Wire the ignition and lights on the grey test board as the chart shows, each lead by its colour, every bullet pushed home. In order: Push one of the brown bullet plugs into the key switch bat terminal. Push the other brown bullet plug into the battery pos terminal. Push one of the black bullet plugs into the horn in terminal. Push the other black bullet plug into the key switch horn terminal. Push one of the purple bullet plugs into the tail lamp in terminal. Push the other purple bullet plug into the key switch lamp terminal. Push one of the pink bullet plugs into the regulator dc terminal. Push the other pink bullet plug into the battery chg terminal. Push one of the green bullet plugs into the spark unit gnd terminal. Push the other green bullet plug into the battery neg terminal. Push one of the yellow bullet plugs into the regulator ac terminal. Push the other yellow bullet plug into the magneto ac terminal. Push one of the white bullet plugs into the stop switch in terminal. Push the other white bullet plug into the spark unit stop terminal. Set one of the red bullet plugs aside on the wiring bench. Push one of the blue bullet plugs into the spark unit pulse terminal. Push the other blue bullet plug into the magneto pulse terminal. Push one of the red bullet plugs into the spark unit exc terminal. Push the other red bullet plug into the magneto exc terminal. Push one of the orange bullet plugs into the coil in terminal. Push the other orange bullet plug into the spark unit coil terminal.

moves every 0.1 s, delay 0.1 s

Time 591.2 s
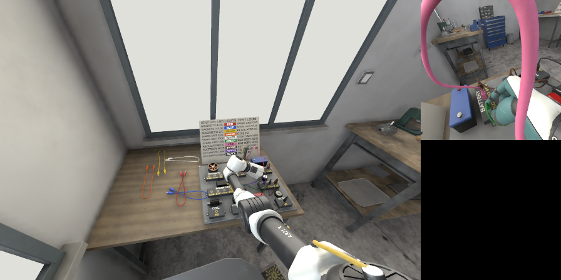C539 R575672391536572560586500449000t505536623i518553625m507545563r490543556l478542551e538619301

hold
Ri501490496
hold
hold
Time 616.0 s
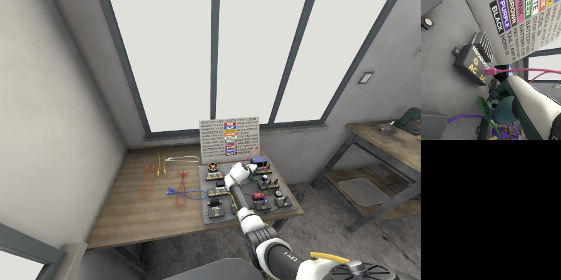C539 R567678377557581487522500598000t515537624i517559625m507545563r490543556l478542551e542633282

R504476499507516521500
R505473498509520524500
R505472496512525526500
R504472495514529526500
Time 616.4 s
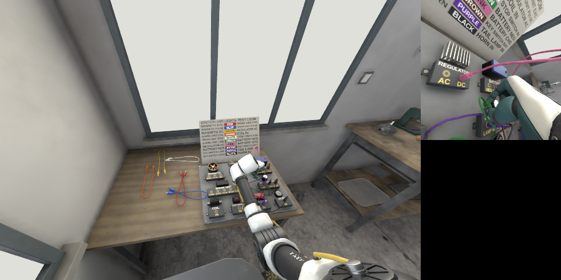C539 R568669376528595487544499590000t515537624i517559625m507545563r490543556l478542551e548633282

R504474493517532524500
R503476494519534521500
R503480493520535518500
R502481494521536515500
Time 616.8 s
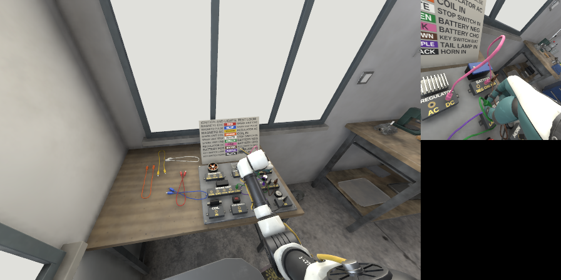C539 R567659373495600507578499562000t515537624i517559625m507545563r490543556l478542551e556633279

R502484494522537511500
R501488495522537508500
R501492497522538505500
R501495500521539502500
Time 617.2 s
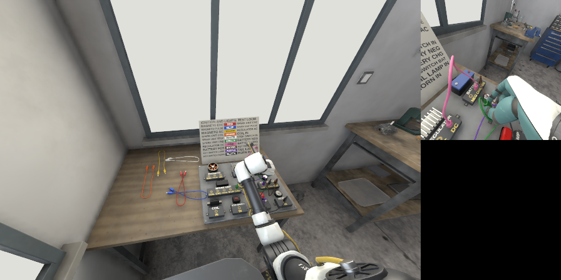C539 R567652372494591541599499517000t515537624i517559625m507545563r490543556l478542551e554636274

R501499503519538499500
R501502506517536497500
R502507510513529497500
R504510515510523497500
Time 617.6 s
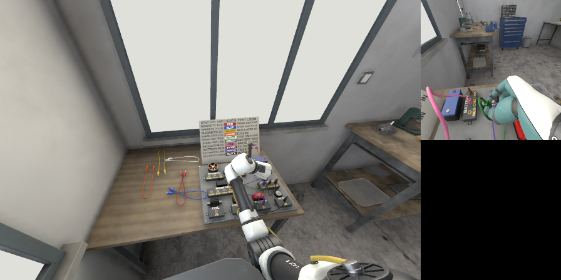C539 R569651373521578559594499467000t515537624i517559625m507545563r490543556l478542551e543635277

R506515519507516497500
R507518521504510498500
R507520522
R507520522
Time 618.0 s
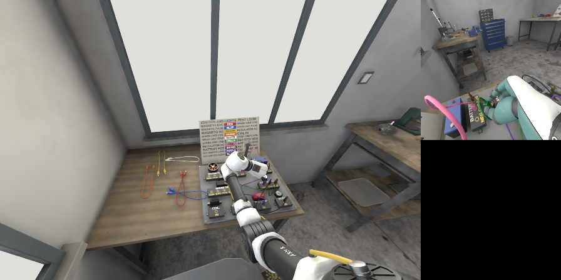C539 R572656380536572560586500449000t515537624i517559625m507545563r490543556l478542551e539630286

R506520520
R505519517
R504518515
R503516514
